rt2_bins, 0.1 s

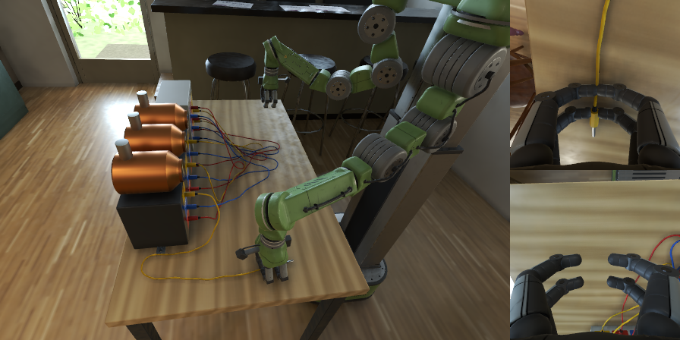R 388 -377 100, 0 0 -100, -2 100 0, 34, tips 19 -25 131, 18 25 131, -18 25 131, -18 -25 131. L 501 379 -2, -4 -1 -100, 19 -98 0, 0, tips 19 7 129, 18 -3 129, -18 -12 129, -18 11 129. Base. Camera 627 722 672, -14 -74 -66, -99 13 6

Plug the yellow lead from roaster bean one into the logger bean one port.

0 128 128 128 128 128 128 187 128 128 128 128 128 128 128 128 128 128 128 128 129 125 137 129 127 137 255 128 128 128 128 128 128 128 128 128 128 128 128 128 128 128
